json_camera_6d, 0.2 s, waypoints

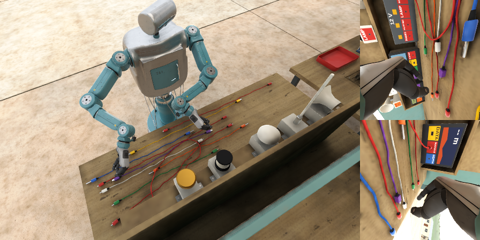R -333 266 965, -64 71 31, 50 69 -53, 14, tips 15 27 124, 15 67 125, 7 43 74. L 170 24 1093, 80 13 59, -30 -77 56, 13, tips 15 -27 124, 15 -67 125, 6 -43 74. Base. Camera 995, -7 -58 -81
{"right": {"position": [-0.333, 0.266, 0.965], "rotation": [0.587, 0.176, 0.790, 0.502, 0.686, -0.526], "gripper": 0.014, "thumb": [0.015, 0.027, 0.124], "index": [0.015, 0.067, 0.125], "middle": [0.007, 0.043, 0.074]}, "left": {"position": [0.170, 0.024, 1.093], "rotation": [-0.529, 0.624, 0.575, -0.295, -0.771, 0.565], "gripper": 0.013, "thumb": [0.015, -0.027, 0.124], "index": [0.015, -0.067, 0.125], "middle": [0.006, -0.043, 0.074]}, "base": [0.000, 0.000, 0.000]}

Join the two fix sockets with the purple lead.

{"right": {"position": [-0.336, 0.283, 0.975], "rotation": [0.597, 0.199, 0.777, 0.466, 0.703, -0.538], "gripper": 0.013, "thumb": [0.015, 0.027, 0.124], "index": [0.015, 0.066, 0.125], "middle": [0.007, 0.043, 0.073]}, "left": {"position": [0.163, 0.045, 1.101], "rotation": [-0.525, 0.643, 0.558, -0.325, -0.757, 0.566], "gripper": 0.013, "thumb": [0.015, -0.027, 0.124], "index": [0.015, -0.067, 0.125], "middle": [0.006, -0.043, 0.074]}, "base": [0.000, 0.000, 0.000]}
